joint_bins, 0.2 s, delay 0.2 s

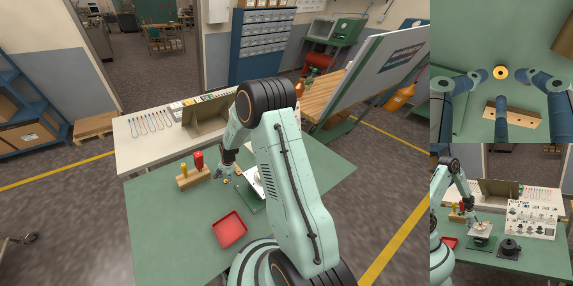R joints 1 41 115 0 20 -1, 435 -9 59, -1 0 -100, 100 -1 -1, 44, tips 0 -30 146, 26 15 146, -26 15 146. Torso joints 316. Base. Camera 46 185 790, 66 -22 -72, -31 -95 0

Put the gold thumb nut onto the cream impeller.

128 128 128 128 128 128 78 128 128 128 128 128 128 128 128 128 128 128 128 128
